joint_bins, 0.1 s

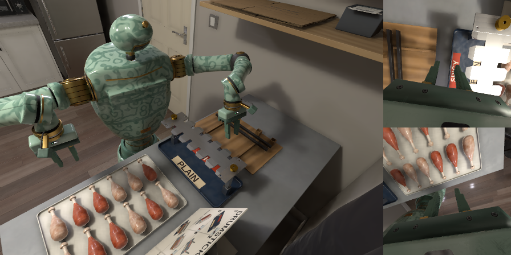R joints 132 78 -94 126 -120 136 1, 371 -349 228, 0 0 -100, -2 -100 0, 36. L joints 119 49 -95 106 -122 105 23, 545 228 196, 26 0 -97, -2 -100 0, 36. Torso joints 243. Base. Camera 898 -264 754, -58 45 -68, 57 82 6

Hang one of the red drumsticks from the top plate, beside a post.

128 128 128 128 128 128 128 84 128 128 128 128 128 128 128 84 128 126 145 131
